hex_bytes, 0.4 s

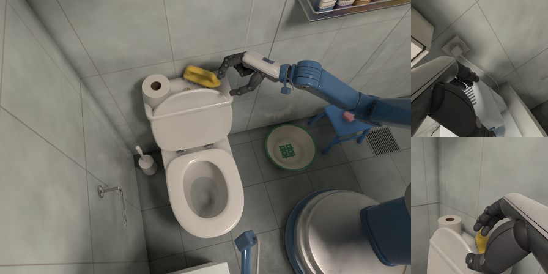R 83 887 598, -67 73 -10, -56 -42 72, 52, tips 22 30 177, 33 103 178, 9 103 178, -14 57 93, -31 56 84. L -42 598 -93, 0 100 0, 97 0 23, 136, tips 22 15 175, 30 -149 177, 6 -149 178, -18 -150 173, -40 -147 146. Camera 1849, 0 92 40, 100 0 0

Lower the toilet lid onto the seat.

6A38BFB0679A84087099E8008008008008008008008008008008008008008008007FE7FC803800800800000800800800800800800800800800800800800800800800
